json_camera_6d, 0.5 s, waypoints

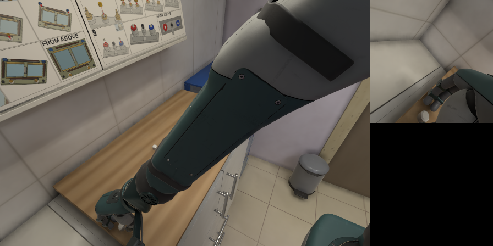R -157 247 465, 0 79 61, -95 -19 24, 30, tips 15 25 124, 24 70 125, 6 69 125. Base. Camera 553, -2 -80 -61
{"arm": {"position": [-0.157, 0.247, 0.465], "rotation": [-0.304, 0.584, -0.753, -0.953, -0.188, 0.240], "gripper": 0.030, "thumb": [0.015, 0.025, 0.124], "index": [0.024, 0.070, 0.125], "middle": [0.006, 0.069, 0.125]}, "base": [0.000, 0.000, 0.000]}

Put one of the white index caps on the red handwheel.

{"arm": {"position": [-0.157, 0.252, 0.469], "rotation": [-0.305, 0.584, -0.752, -0.952, -0.189, 0.239], "gripper": 0.021, "thumb": [0.015, 0.029, 0.124], "index": [0.024, 0.065, 0.125], "middle": [0.006, 0.065, 0.125]}, "base": [0.000, 0.000, 0.000]}
